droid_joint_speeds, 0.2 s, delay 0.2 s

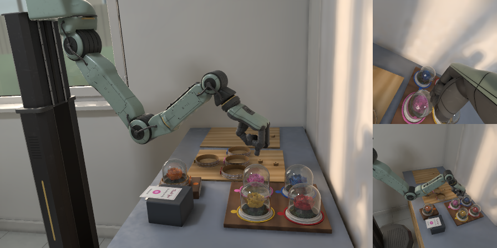R joints 15 33 95 0 -91 0, 729 -161 160, 0 0 -100, 96 -27 0, 0, tips 29 54 98, 23 60 150, 8 52 90, -14 48 81. Torso joints 640. Base. Camera 750 -1186 550, -22 94 -27, 97 21 -8

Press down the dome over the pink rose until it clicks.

[0.00, -0.36, 0.31, -0.02, 0.55, -0.02, 1.00, 0.000, 0.000, 0.000, 0.000, 0.000, 0.000, 0.000, 0.000, 0.000, 0.000, 0.000, 0.000, 0.000, 0.000, 0.000, 0.00]
